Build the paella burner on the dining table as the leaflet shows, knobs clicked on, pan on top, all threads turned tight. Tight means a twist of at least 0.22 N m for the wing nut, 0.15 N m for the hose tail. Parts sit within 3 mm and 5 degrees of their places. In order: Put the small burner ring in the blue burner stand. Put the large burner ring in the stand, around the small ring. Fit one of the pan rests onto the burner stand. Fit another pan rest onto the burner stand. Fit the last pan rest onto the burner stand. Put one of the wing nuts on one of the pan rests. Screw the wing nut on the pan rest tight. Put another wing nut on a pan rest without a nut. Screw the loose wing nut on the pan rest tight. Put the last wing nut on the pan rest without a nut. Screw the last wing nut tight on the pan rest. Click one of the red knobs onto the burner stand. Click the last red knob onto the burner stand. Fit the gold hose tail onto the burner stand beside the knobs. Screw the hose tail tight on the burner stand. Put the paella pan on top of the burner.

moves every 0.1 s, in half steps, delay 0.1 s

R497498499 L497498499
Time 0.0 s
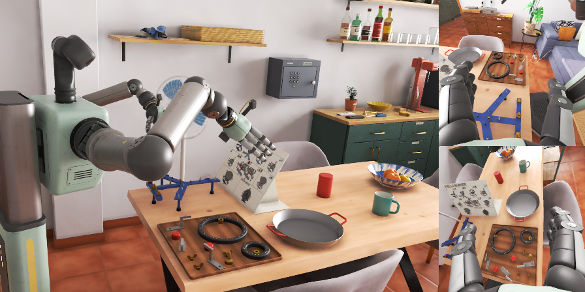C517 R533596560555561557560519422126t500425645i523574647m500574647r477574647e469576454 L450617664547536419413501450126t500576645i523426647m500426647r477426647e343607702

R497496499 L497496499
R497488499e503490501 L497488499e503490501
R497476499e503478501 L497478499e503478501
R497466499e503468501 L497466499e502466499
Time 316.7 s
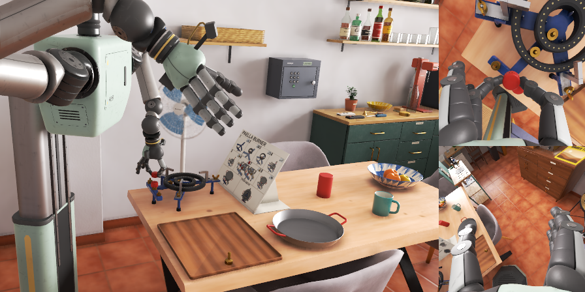C517 R511542438579561502488519403126t500425645i523574647m500574647r477574647e393526406 L438668667505598519590504457022t500520644i523415642m500480646r477422645e413533694

L476514522502488499500
L492504507
hold
hold
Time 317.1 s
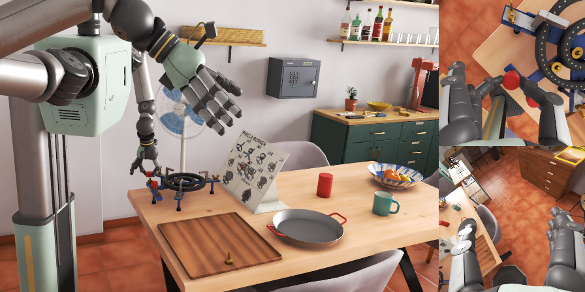C517 R511542438579561502488519403126t500425645i523574647m500574647r477574647e393526406 L432671673504598520594503467022t500520644i523415642m500480646r477422645e412532694

hold
hold
L499500498
hold
hold
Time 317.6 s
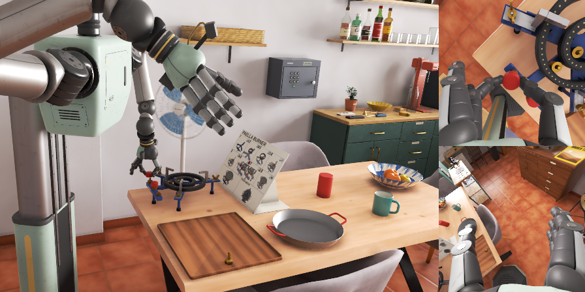C517 R511542438579561502488519403126t500425645i523574647m500574647r477574647e393526406 L432671673504598520594503467022t500520644i523415642m500480646r477422645e413532694

hold
L499500498
L503504497501500502500
L504508499
L503510501
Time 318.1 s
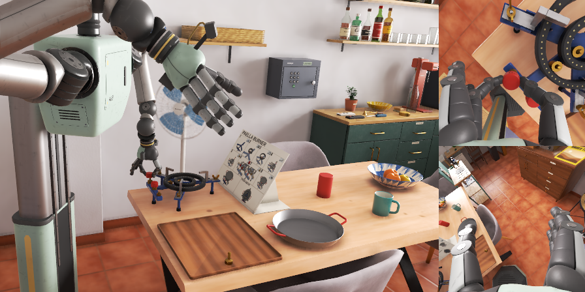C517 R511542438579561502488519403126t500425645i523574647m500574647r477574647e393526406 L432672672503598521594504466022t500520644i523415642m500480646r477422645e413533694

L500510500
L497510499
L497510499
L497510499
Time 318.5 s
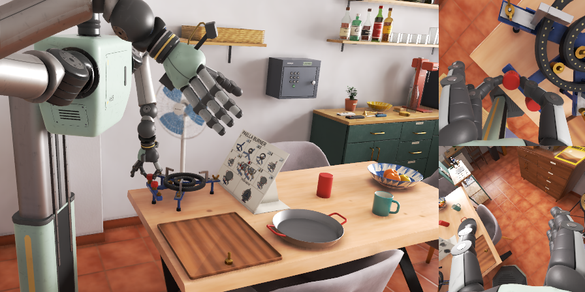C517 R511542438579561502488519403126t500425645i523574647m500574647r477574647e393526406 L432674673503598521594504467022t500520644i523415642m500480646r477422645e416535695

L497510499
L497510499
L499510498
L499514498
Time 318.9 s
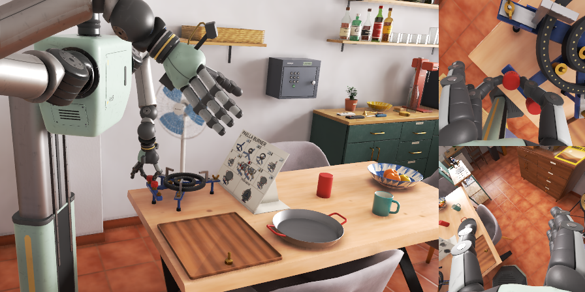C517 R511542438579561502488519403126t500425645i523574647m500574647r477574647e393526406 L432676673503598521594504467022t500520643i523415642m500480646r477422645e417537695

L497518499
L497520499
L499500503m500551463
L500500500
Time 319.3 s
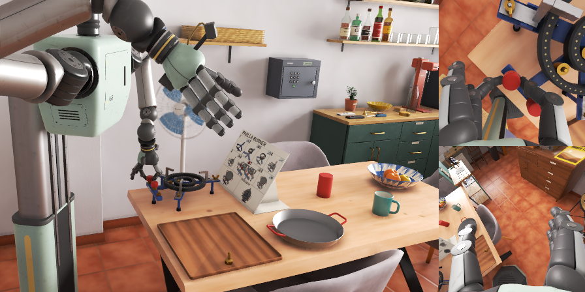C517 R511542437579561502488519403126t500425645i523574647m500574647r477574647e393526406 L432676672503598521594505467021t500519643i523415642m500481645r477422645e418538695

hold
hold
L500502500
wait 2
L499500498
L499498498
L499496498
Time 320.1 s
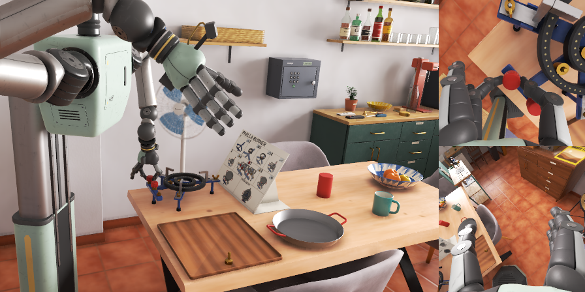C517 R511542438579561502488519403126t500425645i523574647m500574647r477574647e393526406 L432676672502598521594505467021t500519643i523415642m500481645r477422645e418538695

L499492498
L499490498
L497498499500500500500
L499498498
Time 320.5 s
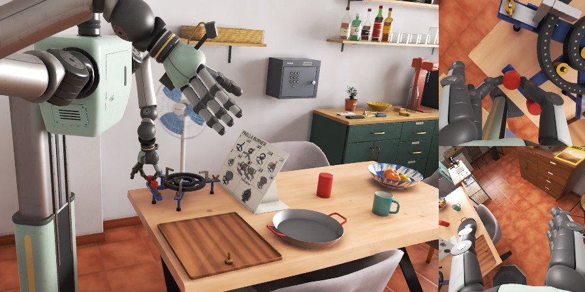C517 R511541438579561502488519403126t500425645i523574647m500574647r477574647e393526406 L432676673502598521594505467021t500520644i523415642m500481645r477422645e417537695

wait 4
Lt500466481m500549466
Lt500482493m500527488
L499496498t500501500m500501500
Lm500501500
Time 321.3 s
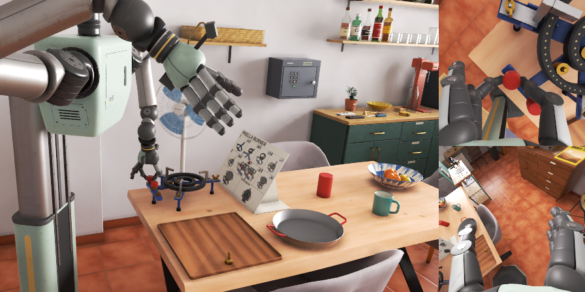C517 R511542438579561502488519403126t500425645i523574647m500574647r477574647e393526406 L432676672502598521594505467021t500520644i523415642m500480646r477422645e418537695

Lm500501500
Lt500500499m500501499
L498494501
L498478501t500503500m500498499
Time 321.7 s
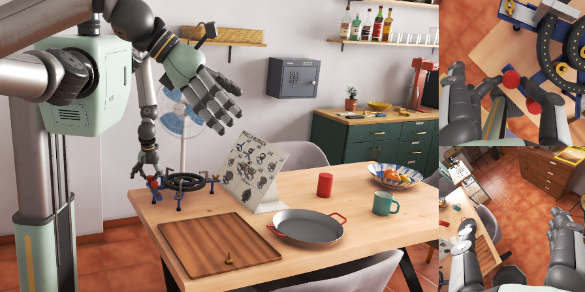C517 R511542438579561502488519403126t500425645i523574647m500574647r477574647e393526406 L432676672502598521594505467027t500522644i523415642m500477646r477422645e418537695

L498462501t500509501i500493495m500493500r500490495
L497470499t500514501i500488491m500488500r500484491
L497488499t500514501i500487491m500487501r500484490
Li500489492m500492500r500486490
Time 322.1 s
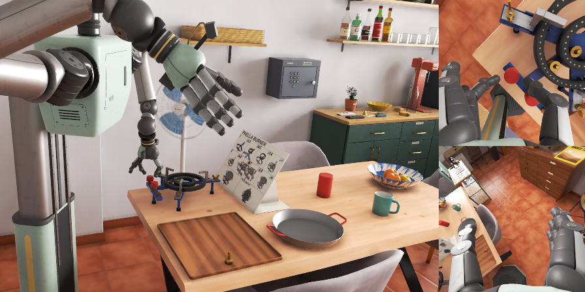C517 R511542438579561502488519403126t500425645i523574647m500574647r477574647e393526406 L432670672502598521594505467044t500531645i523407637m500469646r477411639e414533694

Li500493494m500496500r500490493
hold
L498500501i500498498r500497497
L496500501i500498498r500499499
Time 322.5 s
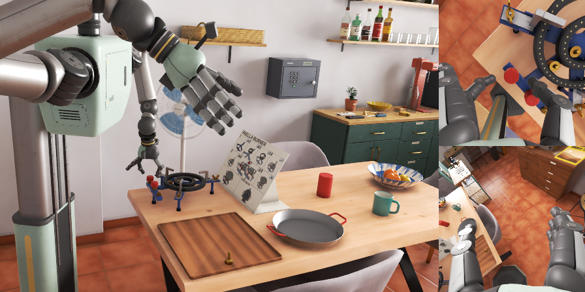C517 R511542438579561502488519403126t500425645i523574647m500574647r477574647e393526406 L432670672502598521594505467057t500538645i523401633m500463646r477399630e413532694

L496500501
Lr500499499
hold
Li500497498
hold
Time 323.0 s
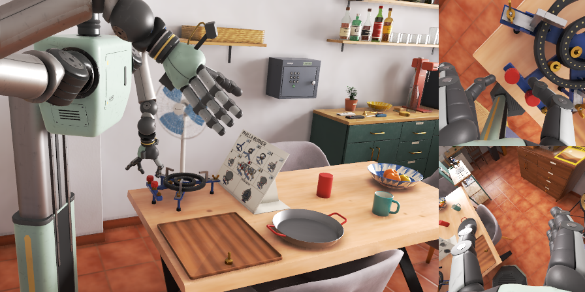C517 R511542438579561502488519403126t500425645i523574647m500574647r477574647e393526406 L432670673502598521594505467057t500538645i523402633m500463646r477398629e413532694

Lt500502501i500499499m500498501r500501501
Lt500511503i500506505m500489503r500507506
Lt500521503i500516510m500481502r500518512
Lt500530501i500521513m500470500r500524515
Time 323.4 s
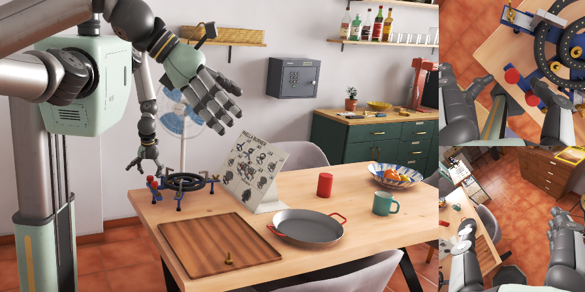C517 R511542438579561502488519403126t500425645i523574647m500574647r477574647e393526406 L432670673502598521594505467077t500548648i523406637m500453649r477405635e413532694

Lt500527498i500519510m500473498r500521512
Li500512505
Lt500510497
Lt500505498
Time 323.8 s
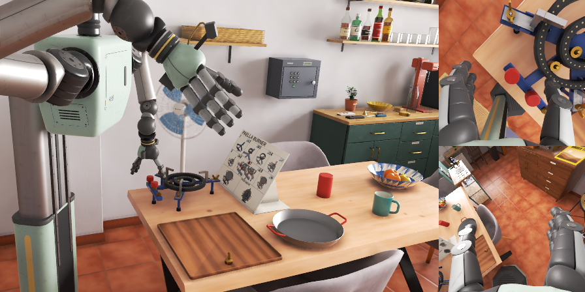C517 R511542438579561502488519403126t500425645i523574647m500574647r477574647e393526406 L432670673502598521594505467126t500572647i523425646m500427647r477424646e413532694

Lr500501500
L508498486499498498500t500498499i500504500m500503499r500504499
L526492462497494499500t500494500i500507501m500506500r500507500
L545490438497490499500t500491500i500510500m500509500r500509500
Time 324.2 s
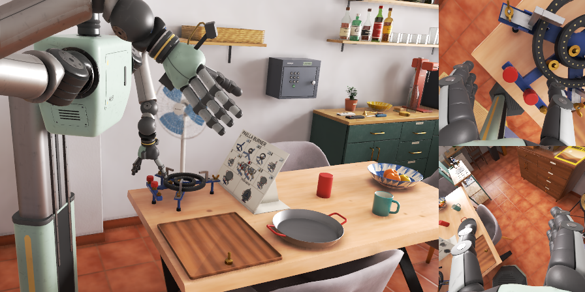C517 R511542438579561502488519403126t500425645i523574647m500574647r477574647e393526406 L434670670503598520595504468126t500573645i523429647m500429647r477429647e414533694

L554494424497488499500t500490500i500510500m500510500r500510500
L561496413495486498500t500491500i500511500m500510500r500511500
L562496414495486498500t500492499i500510499m500510499r500511499
L561498413495486498500t500494500i500511500m500510500r500511500
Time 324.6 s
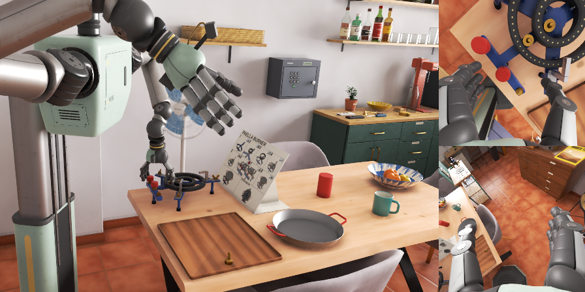C517 R511542438579561502488519403126t500425645i523574647m500574647r477574647e393526406 L446669653502598517597502477103t500562646i523442647m500441647r477442647e424543695

L559500413496486500500t500494500i500511500m500511500r500511500
L559500413496486500500t500493499i500511500m500511500r500511500
L560500415497486499500t500492499i500511500m500511500r500511500e609560454
L560500415497486497500t500491499i500512500m500511500r500511500e606550442
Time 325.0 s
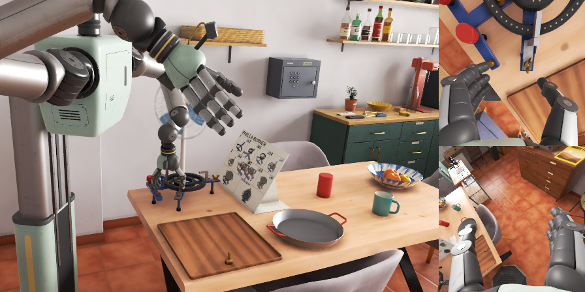C517 R511542438579561502488519403126t500425645i523574647m500574647r477574647e393526406 L460669634502599514599500486083t500555645i523455647m500454647r477455647e445558689

L561500413495484498500t500491500i500512500m500511500r500511500e600542436
L557502414496484500500t500490500i500512500m500512500r500512500e592536433
L559504413496486500500t500490500i500505500m500505500r500505500e594518428
L559504413496486500500t500490500i500505500m500505500r500505500e595498423
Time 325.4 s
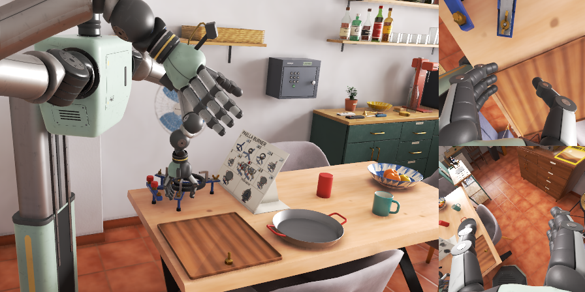C517 R511542437579561502488519403126t500425645i523574647m500574647r477574647e393526406 L475670612501599511600499499058t500544645i523469647m500468647r477469647e472568672

L561504413496486500500t500490500m500504500r500503500e590490416
L561504413496486500500t500489500e577490417
L560506415496486500500t500491499i500506499m500506499r500506499e560498421
L560506415495486498500t500499500i500501500m500501500r500501500
